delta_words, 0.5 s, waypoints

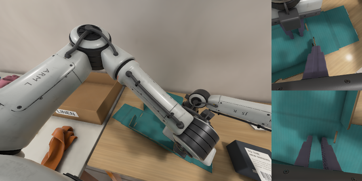R 196 493 277, -21 98 5, 84 20 -51, 24. L 194 416 172, 30 90 32, 74 0 -67, 0. Base. Camera 512, 0 61 79, 100 0 0

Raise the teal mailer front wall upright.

R left 1 down 10 near 1 tipleft 1 open 1 L right 13 down 12 away 22 tipaway 5 cw 14 tipright 6 open 1 B500500500
